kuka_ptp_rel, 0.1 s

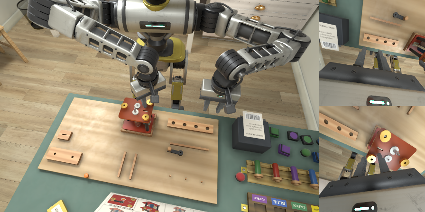R joints 125 12 -115 105 -59 68 46, 365 -5 148, 1 -1 -100, 54 -84 1, 32. L joints 99 53 -82 111 101 -102 -128, 402 218 184, 0 0 -100, -13 -99 0, 32. Torso joints 342. Base. Camera 758 60 742, -53 -4 -84, -7 100 0

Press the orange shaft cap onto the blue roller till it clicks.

R: PTP_REL {A1 -1.43, A2 0.60, A3 1.59, A4 0.08, A5 -1.50, A6 1.34, A7 -9.72}
